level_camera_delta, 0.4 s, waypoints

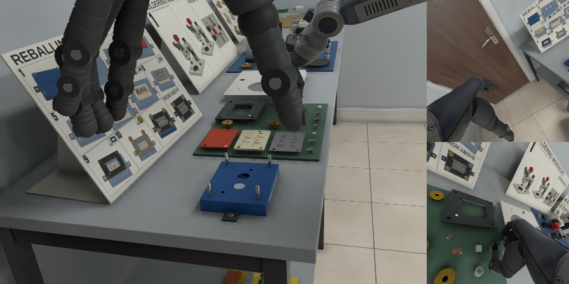R 146 368 1031, 0 100 0, -69 0 73, 12, tips 18 28 107, 17 66 108, 6 44 74, -10 40 66, -21 39 60. L -20 88 248, 0 100 0, 96 0 -29, 96, tips 15 12 123, 21 -106 124, 4 -106 125, -13 -107 122, -28 -104 102. Base. Camera 390, -4 41 91, 100 9 0

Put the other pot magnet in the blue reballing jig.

R500509499500500500501t500499500i501500500m500500500r500500500l500500500 L500500500 B500500500
